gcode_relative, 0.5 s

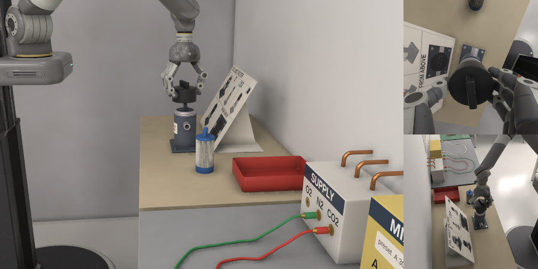R 575 15 219, 0 0 -100, -98 -20 0, 81, tips 0 -52 176, 30 44 178, 0 52 178, -30 42 178. Base. Camera 430 -1439 508, 14 94 -30, 99 -14 2

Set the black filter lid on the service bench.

G91 G1 X-24.3 Y53.8 Z-4.5 A0.0 B0.0 C-40.7 S66.0
